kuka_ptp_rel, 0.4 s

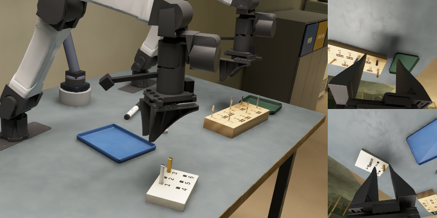R joints 8 27 73 77 90 -45, 433 -278 115, 6 1 -100, -80 60 -4, 32. L joints 1 20 81 75 90 -3, 397 293 117, 7 0 -100, 7 100 0, 75. Camera 793 -942 459, -42 84 -35, 87 48 10

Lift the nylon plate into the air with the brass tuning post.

R: PTP_REL {A1 3.12, A2 2.18, A3 -0.93, A4 -1.73, A5 0.18, A6 -19.99}
